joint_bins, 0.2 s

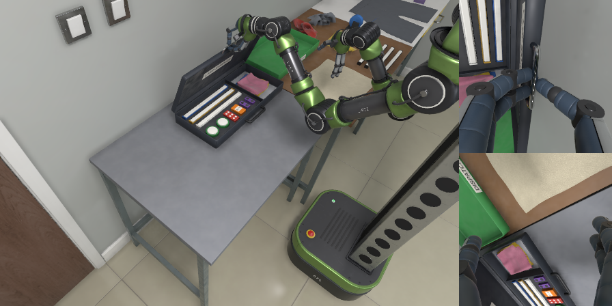R joints -19 2 140 -38 -93 -153, 478 -186 1022, 27 -14 -95, -85 43 -31, 126, tips 0 -75 145, 12 74 146, -12 74 146. L joints -12 33 98 -16 -55 -167, 782 119 1106, 60 2 -80, 80 3 60, 3, tips 0 8 144, 12 -11 147, -12 -12 146. Torso joints 599. Base. Camera 115 1000 1761, 37 -52 -77, -77 -63 5

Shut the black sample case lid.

128 128 128 128 128 128 255 128 128 128 128 128 128 128 128 128 126 119 139 125 129 128 0 128 128 128 128 128 128 128 128 128 128 128 128 128
